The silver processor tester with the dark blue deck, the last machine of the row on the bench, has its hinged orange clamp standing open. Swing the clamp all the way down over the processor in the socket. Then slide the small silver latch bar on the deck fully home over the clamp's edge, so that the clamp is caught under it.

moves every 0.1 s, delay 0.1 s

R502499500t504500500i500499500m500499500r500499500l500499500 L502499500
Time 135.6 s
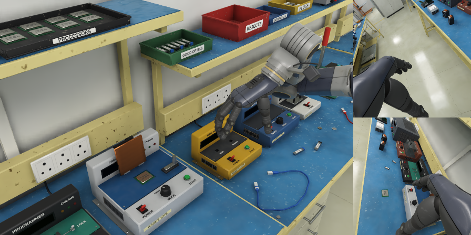C533 R540619417495599487403492479096t515488623i521606624m504606625r487607622l472604602e582622486 L596612332489598514568497573096t515512623i521394624m504394625r487393622l472396602e677581293

Rt521512500m500496500r500496500l500498501
Rt520521502i501486504l500498501
Rt516538502i502482504l500498501
Rt508540498i502482503
Rt505541492i501482502
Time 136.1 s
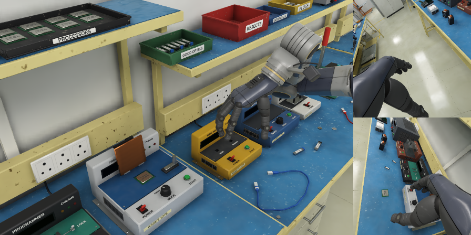C533 R540619417495599487403492479067t536515626i523591628m504603625r488603622l472602604e582622486 L596612332489598514568497573096t515512623i521394624m504394625r487393622l472396602e677580293

Rt504540486i500482500l500499501
Rt503530486i499483499
Rt503519490i498482498l500500501
Rt503508494i498485497l500501500
Ri499487497
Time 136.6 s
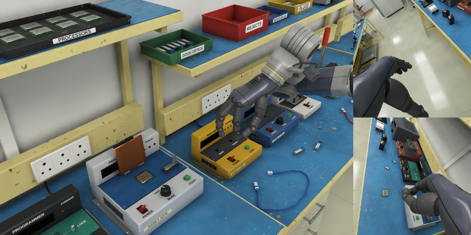C533 R540619417495599487403492479005t542563610i522565628m504603625r488603622l472600605e582622486 L596612332489598514568497573096t515512623i521394624m504394625r487393622l472396602e677580293

Rt503501498
Rt509501496
Rt519503490i500499500
Rt519504489
Rt518505487
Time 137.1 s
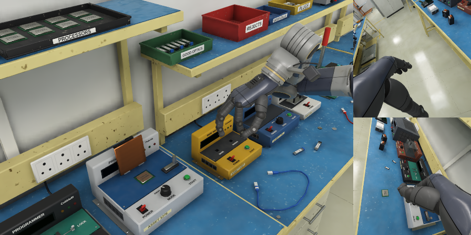C533 R540619417495599487403492479000t557566603i521554625m504603625r488603622l471602604e582622486 L596612332489598514568497573096t515512623i521394624m504394625r487393622l472396602e677580293

R503498500t515506484
Rt513507484
Rt509506486
Rt503504492
hold
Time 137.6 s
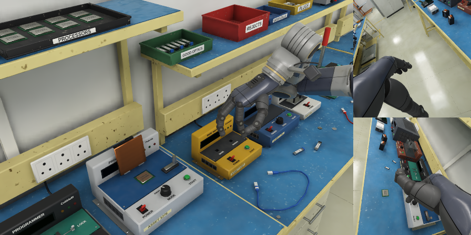C533 R540619417495599487403492479000t578576580i521554625m504603625r488603622l471602604e582622486 L597612332489598514568497573096t515512623i521394624m504394625r487393622l472396602e677580293

R500500501500501501500t501500499
R492504507501504502500
R482508513502507504500
R471511519503511507500
R464513523504514508500e507505504
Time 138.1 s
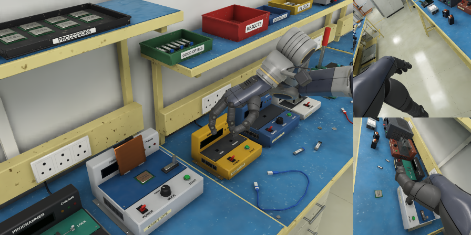C533 R534621421489599490402488486000t579576579i521554625m504602625r488603622l471602604e584623487 L597612332489598514568497573096t515512623i521394624m504394625r487393622l472396602e677580293

R462514524504515508500e506504503 L501500500
R462513525504515509500t499500500e504506500
R461512525504515510500e501505497
R461513524504515509500e499505496
R461513523504515509500t499501500e496504494 L502499500
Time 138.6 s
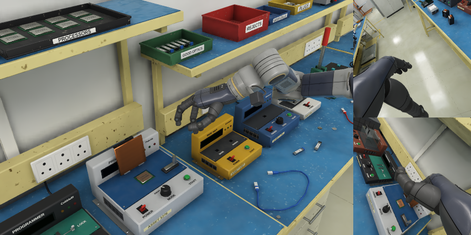C533 R511629436473596503404473513000t578576578i521554625m504602625r487603622l471602604e587627488 L596612332489598514568497573096t515512623i521394624m504394625r487393622l472396602e677581293

R461513524504515509500t498501499e494504492
R460514524505515509500e492504490
R461514524505515510500t501499500e490503487
R461515524504515510500e489502486
R462516524504515509500e487502483
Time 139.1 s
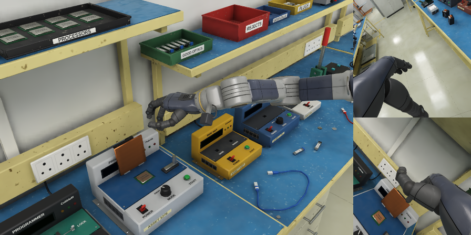C533 R488637450462590521417457536000t577577578i521554625m504602625r487603622l471602604e584629484 L596612332489598514568497573096t515512623i521394624m504394625r487393622l472396602e677581293

R463517524504515509500e485501480
R463519525504515510500e484500478
R465522525504515510500e482500474
R469523524504514509500e482499472
R478517518503511507500t499501500
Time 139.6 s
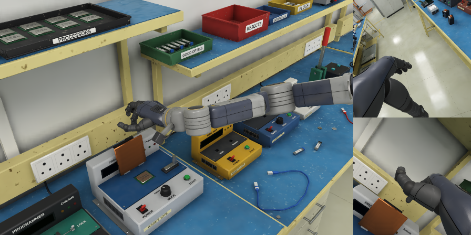C533 R467648465457581540438442552000t579576578i521554625m504602625r487603622l471602604e576629473 L596612332489598514568497573096t515512623i521394624m504394625r487393622l472396602e677580293

R487511512502507505500
R496504506501504503500
Rt499500500
hold
R501499500t501499500
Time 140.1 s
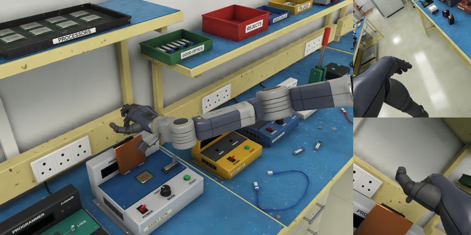C533 R462653470457577546447437556000t577577578i521554625m504602625r487603622l471602604e571628466 L597612332489598514568497573096t515512623i521394624m504394625r487393622l472396602e677580293

hold
hold
R498502505499500499500t501499500l502500500
R495507510498499498500t501499500
R495514510497499498500t501499500
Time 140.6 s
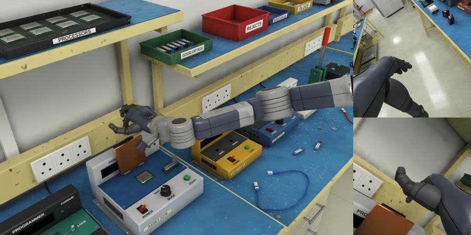C533 R461654472457578545446438557000t579576578i521554625m504602625r487603622l471602603e571628465 L596612332489598514568497573096t515512623i521394624m504394625r487393622l472396602e677580293

R496519507497500498500t501499500l502500500
R500520502t501499500
R504519497t501499500
R506516495t501499500
R508513494t501499500
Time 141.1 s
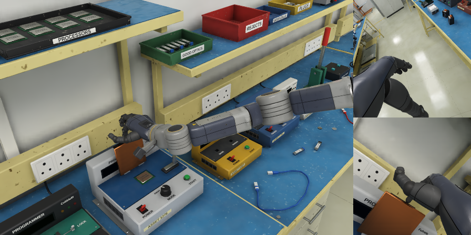C533 R460665473459581542444441558000t580574578i521554625m504602625r487603622l471602604e571630463 L596612332489598514568497573096t515512623i521394624m504394625r487393622l472396602e677580293

R509507493501500501500t501498500
R510503492501500501500t502498500
R509501492502500502500i500499500
R509501491503500503500t498501500e501503499
R514501487504500504500t497503500e503504501
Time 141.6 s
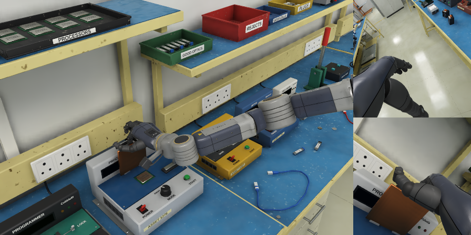C533 R464668469457579545446438557000t582572578i521554625m504602625r487603622l471601604e573634463 L596612332489598514568497573096t515512623i521394624m504394625r487393622l472396602e677580293

R518501483503500504500
R520505481503500503500t498502500
R521508481504501503500
R520512482504501503500i500502500
R518515483503500503500
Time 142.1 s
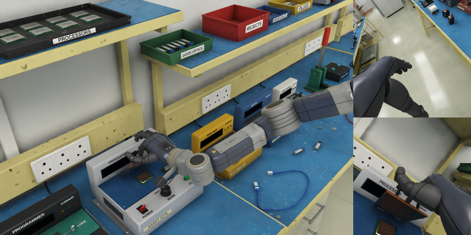C533 R473671459452572550450431552000t579575578i521553625m504602625r487603622l471601604e576639463 L597612332489598514568497573096t515512623i521394624m504394625r487393622l472396602e677580293

R516517486503500503500t500499500
R513517488503500503500t501499500
R510515492502500503500i500501501
R508513494502500502500t501499500
R506510496502500501500t501499500i499500500
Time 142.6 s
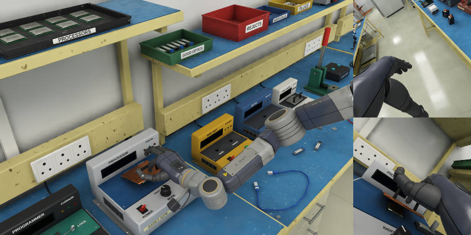C533 R480681452448567554454425548000t580574578i521553625m504602625r487603622l471601604e579645459 L596612332489598514568497573096t515512623i521394624m504394625r487393622l472396602e677580293

R504507498501500501500i500503501
R503505499t499501500
R503503499500500501500t498502500i501504501
R502501500i501504501
R501501500i501504501
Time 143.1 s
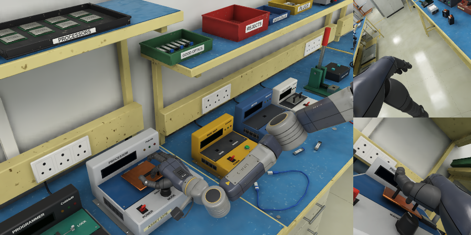C533 R481685451447565555455424547000t579575578i521552624m504602625r487603622l471601604e580647456 L596612332489598514568497573096t515512623i521394624m504394625r487393622l472396602e677580293

R501500500i501504501
R501500500501500500500
Ri500504501
R501500500t500499500i500503501
Rt501499500
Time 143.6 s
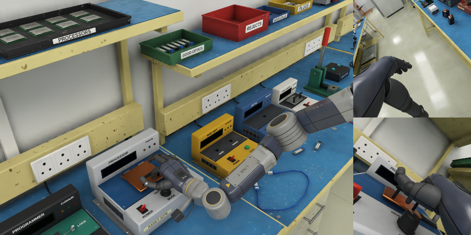C533 R481685451447564555455423546000t578575578i521552624m504602625r487603622l471601603e580647456 L596612332489598514568497573096t515512623i521394624m504394625r487393622l472396602e677580293

Ri500502501
R501499501
R501500500t501499500
R502500500i500503501
R502500500t499500500i500504501
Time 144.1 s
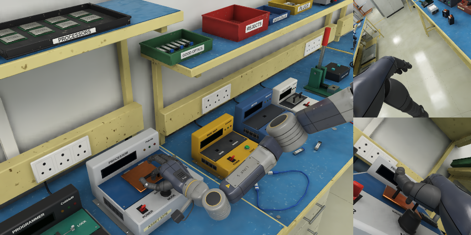C533 R481686450447564555455423546000t579574578i521551624m504602625r487603622l471601603e580647455 L596612332489598514568497573096t515512623i521394624m504394625r487393622l472396602e677580293

R504500499t498502500i500504501
R507500497i500503501
R509497494i500501500e499500501
R510495493i500499500
R507496496
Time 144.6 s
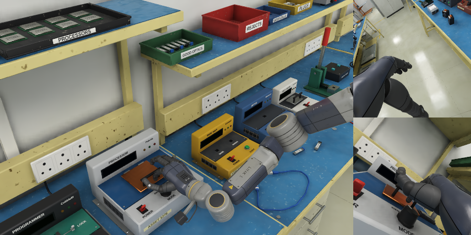C533 R484686449447564555455423546000t578576578i521555625m504602625r487603622l471601603e580648456 L596612332489598514568497573096t515512623i521394624m504394625r487393622l472396602e677580293

Rt500499500i500498500
Rt501499500i500499500
Ri500500501
R503499500t499502500l501500500
R509496503i500501500
R515494508
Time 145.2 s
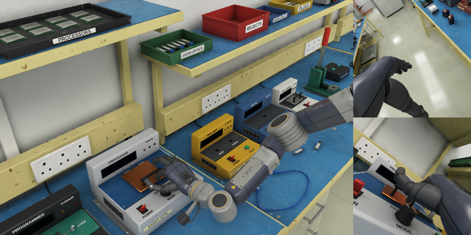C533 R485685448447564555455423546000t578576578i521554626m504602625r487603622l471602603e581648457 L596612332489598514568497573096t515512623i521394624m504394625r487393622l472396602e677580293

R523495517t501500500
R529495526
R532498532e530507532
R531500534t501500500e531504530
R526500531e528503525
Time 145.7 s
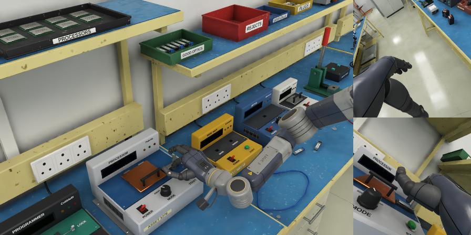C533 R500684460447564555455424546000t578576578i521554625m504602625r487603622l471601604e593652470 L597612332489598514568497573096t515512623i521394624m504394625r487393622l472396602e677580293

R519501527e523501519
R509502523e514499512
R500502518e505497506
R494501513t499500500e497497502
R492501507
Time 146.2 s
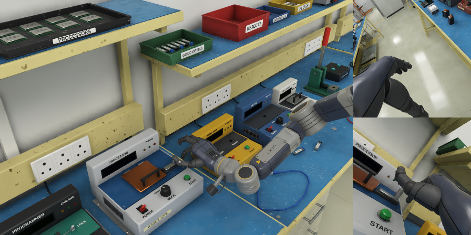C533 R505685473447564555455424546000t579576578i521554625m504602625r487603622l471601604e604652480 L596612332489598514568497573096t515512623i521394624m504394625r487393622l472396602e677580293

R492500500t498501500
R492499495
R493499492t501500500
R493499491
R492498490
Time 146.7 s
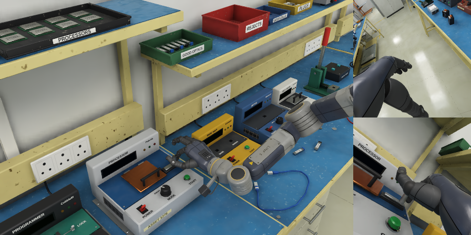C533 R500685473448564556455423547000t578577579i520554625m504602625r487603622l471601604e600651478 L596612332489598514568497573096t515512623i521394624m504394625r487393622l472396602e677580293

R490499487i502501501
R489499486
R489499485i503504502
R491499486i503503501
R493499489i503503501
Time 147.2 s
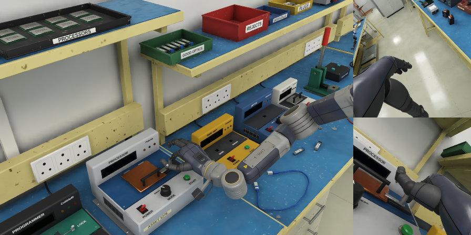C533 R496685469448564556456423547000t579577579i521554626m504602625r487603622l471601604e595651474 L596612332489598514568497573096t515512623i521394624m504394625r487393622l472396602e677581293

R494499489t499500500
Ri502504501
R493500488t498500500i501506501
R493500488500497500500i500507501
Rt501500500i500508501
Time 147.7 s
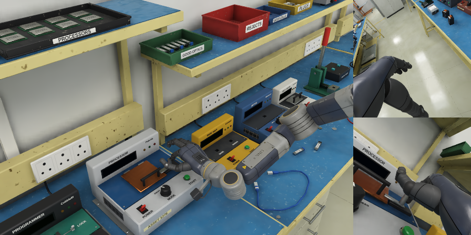C533 R496685469449564557457423548000t577577578i521553625m504602625r487603622l471601604e594651472 L597612333489598514568498573096t515512623i521394624m504394625r487393622l472396602e677581293

Ri501509502
R495499491i503510502
R501497498t501500500i504509503
R508494505i504505502e511498514
R511484506i503499501
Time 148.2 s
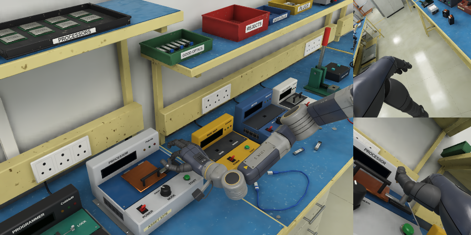C533 R497685469447565555456424547000t579577579i521558626m504602625r487603622l471601604e595651473 L597612332489598514568497573096t515512623i521394624m504394625r487393622l472396602e677581293

R514474504499499499500i501494500
R517464499498500498500t499500500i499493499
R518456493498501498500i499495499e503493511
R520455484e497493506
R522459476499500499500t498500500e494496500
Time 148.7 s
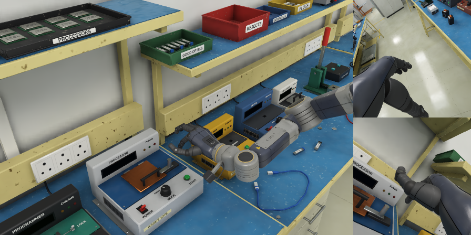C533 R505667467449567554454426549000t578577578i522552626m504602625r487603622l471601604e600649481 L597612333489598514568497573096t515512623i521394624m504394625r487393622l472396602e677580293

R524462470499500498500e491498495
R526466467499500498500t501500500e487499490
R523474472498500498500e489503487
R518482480e495509485
R510490490t501500500e499509489
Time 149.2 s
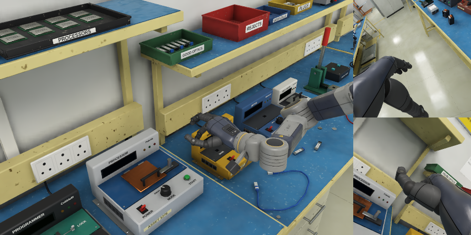C533 R517650452451570551451429551000t579577579i523552625m504602625r487603622l471601604e596648478 L596612332489598514568497573096t515512623i521394624m504394625r487393622l472396602e677580293

hold
hold
hold
Rt499500500
R502499500
Rt498482517i499524501m500479500r500480500l502484505
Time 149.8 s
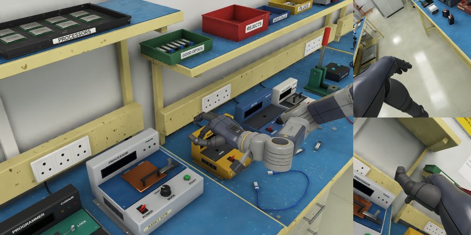C533 R518649450451570551451429551000t579576579i523552625m504602625r487603622l471601604e596651475 L596612332489598514568497573096t515512623i521394624m504394625r487393622l472396602e677580293

Rt486461534i501537501m500488500r500488500l501494504
Rt461439543i499538501m500500499r500500499l501501500
Rt443429530i498535498m500518500r500518500l500513495
Rt453448513i498521497m500516500r500516500
Rt469469500i499513497
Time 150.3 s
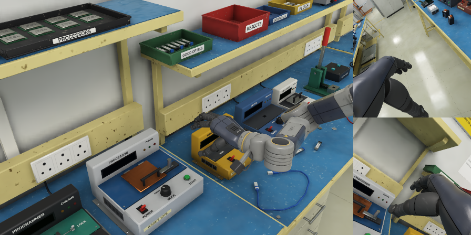C533 R518649450451570551451429551077t537508626i522598626m504601626r487602622l471601604e596651476 L596612332489598514568497573096t515512623i521394624m504394625r487393622l472396602e677581293

Rt492487497
Rt493495499
Rt496499499
Rt496500500
hold
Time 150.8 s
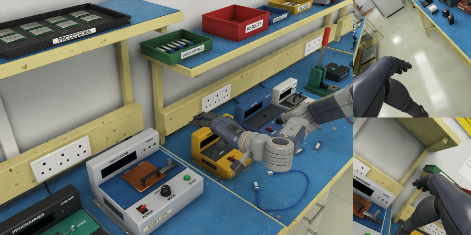C533 R518649450451570551451429551096t516487623i521606624m504606625r487607622l473601604e596651476 L596612332489598514568497573096t515512623i521394624m504394625r487393622l472396602e677581293

hold
hold
hold
hold
hold
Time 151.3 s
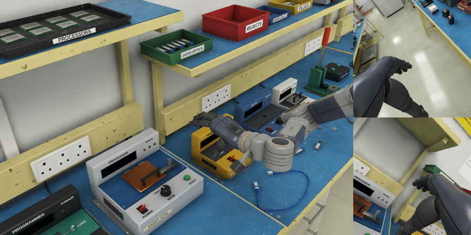C533 R518649450451570551451429551096t515488623i521606624m504606625r487607622l473601604e596651476 L596612332489598514568497573096t515512623i521394624m504394625r487393622l472396602e677581293

hold
hold
hold
hold
hold
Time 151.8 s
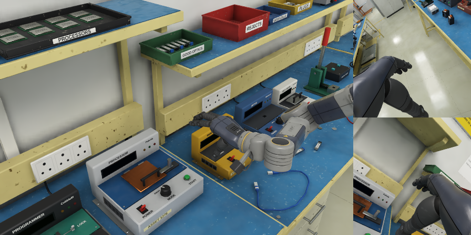C533 R518649450451570551451429551096t515488623i521606624m504606625r487607622l473601604e596651476 L596612332489598514568497573096t515512623i521394624m504394625r487393622l472396602e677581293

done
